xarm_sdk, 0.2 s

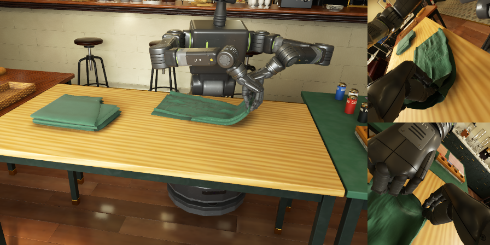R 580 51 869, 0 1 -100, 26 96 1, 1, tips 16 36 125, 24 52 126, 3 51 126, -12 47 122, -28 49 109. L 461 82 871, -2 -9 -100, 26 96 -10, 0, tips 15 -37 125, 22 -49 125, 5 -49 125, -13 -47 122, -28 -49 109. Base. Camera 1734 -326 1339, -90 9 -42, 8 100 2
right.set_servo_cartesian([580.1, 50.8, 869.4, 179.4, 0.1, 164.8])
right.set_gripper_position(8)
right.move_thumb(15.9, 35.7, 124.7)
right.move_index(23.7, 51.8, 125.8)
right.move_middle(3.3, 51.2, 126.2)
right.move_ring(-12.4, 47.3, 121.9)
right.move_little(-27.5, 48.7, 109.2)
left.set_servo_cartesian([461.5, 81.5, 870.9, -174.5, 0.2, 164.6])
left.set_gripper_position(0)
left.move_thumb(14.8, -37.2, 124.7)
left.move_index(22.0, -49.3, 125.4)
left.move_middle(4.7, -49.4, 124.8)
left.move_ring(-12.6, -47.2, 122.0)
left.move_little(-27.9, -49.0, 109.4)
base.move(0.0, 0.0, 0.0)

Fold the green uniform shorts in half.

right.set_servo_cartesian([577.2, 42.9, 891.3, 176.4, -0.1, 164.3])
right.set_gripper_position(0)
right.move_thumb(18.9, 67.4, 110.2)
right.move_index(19.2, 34.9, 117.9)
right.move_middle(4.6, 41.6, 121.1)
right.move_ring(-12.4, 47.7, 121.6)
right.move_little(-27.4, 48.7, 109.2)
left.set_servo_cartesian([458.5, 73.6, 892.8, -177.4, 0.0, 164.1])
left.move_thumb(18.5, -69.4, 109.8)
left.move_index(18.5, -32.0, 117.3)
left.move_middle(5.1, -42.6, 121.4)
left.move_ring(-12.6, -47.3, 121.7)
left.move_little(-27.8, -48.9, 109.4)
base.move(0.1, 0.0, 0.0)
